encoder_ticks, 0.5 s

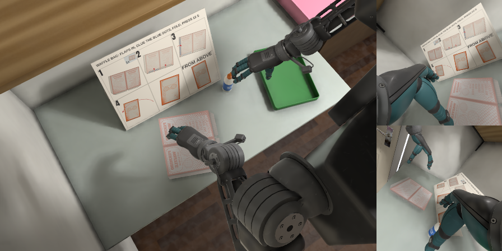R joints 95 46 -137 121 12 -14 67, 398 -80 1059, 7 12 -99, 42 90 14, 96, tips 15 -12 123, 21 106 124, 4 106 125, -13 107 122. L joints -40 13 -13 142 -26 -63 38, 324 224 1058, 14 4 -99, -95 -27 -15, 96, tips 15 12 123, 21 -106 124, 4 -106 125, -13 -107 122. Torso joints 671. Base. Camera 60 408 2070, 29 -20 -94, -55 -83 0
3130,2566,494,3419,2179,1884,2808,96,15,-12,123,21,106,124,4,106,125,-13,107,122,1595,2190,1897,3665,1753,1327,2485,96,15,12,123,21,-106,124,4,-106,125,-13,-107,122,671,0,0,2048

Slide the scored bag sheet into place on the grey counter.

3129,2567,494,3420,2178,1884,2808,96,15,-12,123,21,106,124,4,106,125,-13,107,122,1594,2190,1897,3665,1755,1328,2484,96,15,12,123,21,-106,124,4,-106,125,-13,-107,122,671,-1,-27,2105
